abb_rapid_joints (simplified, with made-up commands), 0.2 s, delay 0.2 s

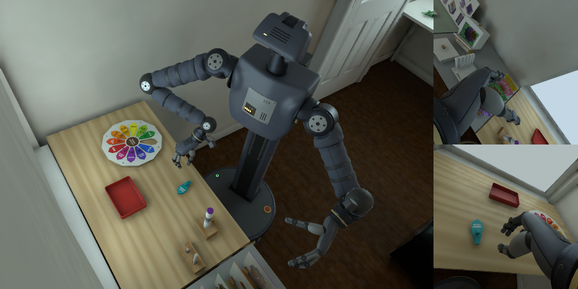R joints 41 52 -110 138 -12 -101 136, 302 -196 77, 18 13 -98, 83 -56 8, 26, tips 15 26 125, 24 67 126, 7 67 126, -9 40 66, -22 39 59. L joints 23 49 20 118 67 -90 89, 520 348 447, 42 -79 -45, -73 -59 35, 96, tips 15 12 123, 21 -106 124, 4 -106 125, -13 -107 122, -28 -104 102. Torso joints 748. Base. Camera 992 291 1317, -56 -28 -78, -57 81 12
T_ROB_R: MoveAbsJ [41.5,52.2,-110.0,137.9,-12.4,-100.6,135.9], v10, fine, tool0;
T_ROB_R: g_MoveTo 25.8;
T_ROB_R: Set_thumb [14.7,26.5,124.5];
T_ROB_R: Set_index [23.6,67.4,125.6];
T_ROB_R: Set_middle [6.6,67.1,125.8];
T_ROB_R: Set_ring [-9.5,40.0,65.7];
T_ROB_R: Set_little [-21.6,39.4,59.4];
T_ROB_L: MoveAbsJ [23.2,48.7,19.7,118.4,67.0,-89.8,88.8], v10, fine, tool0;
T_ROB_L: g_MoveTo 96.0;
T_ROB_L: Set_thumb [15.0,12.0,123.1];
T_ROB_L: Set_index [21.1,-105.6,124.2];
T_ROB_L: Set_middle [4.0,-106.2,125.3];
T_ROB_L: Set_ring [-12.6,-106.9,121.5];
T_ROB_L: Set_little [-28.2,-104.4,102.2];
Set_torso [748.0];
Set_base [0.0,0.0,0.0];

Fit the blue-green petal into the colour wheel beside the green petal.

T_ROB_R: MoveAbsJ [36.8,38.3,-99.0,128.0,-4.9,-112.2,145.5], v300, fine, tool0;
T_ROB_R: g_MoveTo 26.0;
T_ROB_R: Set_thumb [14.8,26.3,124.6];
T_ROB_R: Set_index [23.6,67.5,125.6];
T_ROB_R: Set_middle [6.6,67.1,125.7];
T_ROB_R: Set_little [-21.4,39.4,59.5];
